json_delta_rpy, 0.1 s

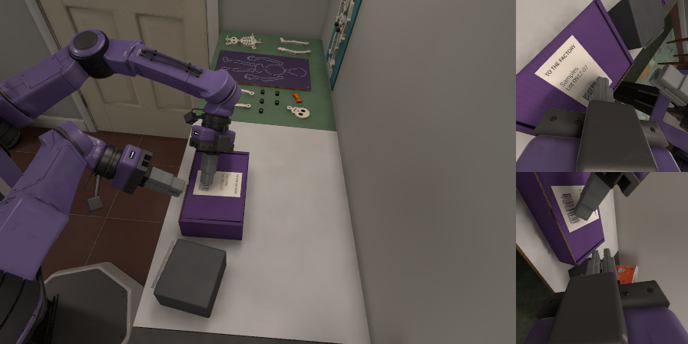R 470 16 151, 84 -23 -50, 48 -14 87, 9. L 537 72 96, -27 -56 -79, -85 -25 47, 0. Base. Camera 509 -376 669, 21 60 -77, 97 -24 8

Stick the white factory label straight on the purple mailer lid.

{"right": {"grip": 0.10}, "left": {"position": {"x": 0.2, "y": -0.3, "z": 3.1}}}
